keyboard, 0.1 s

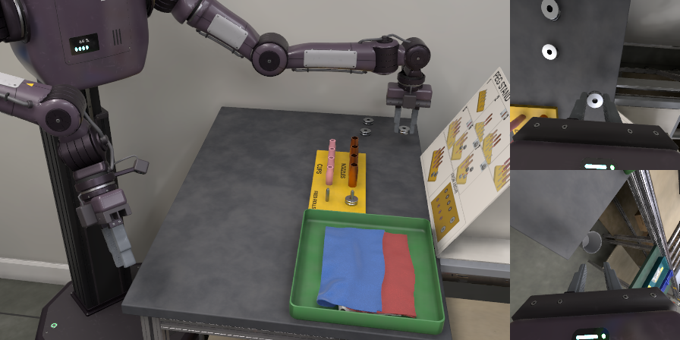R -234 661 812, 32 85 -42, 52 -53 -67, 31. L 396 711 1418, 0 100 0, 98 0 -18, 29. Base. Camera 1604, 0 51 86, 100 1 0

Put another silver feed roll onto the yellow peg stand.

L> a3 r1 s10 x27
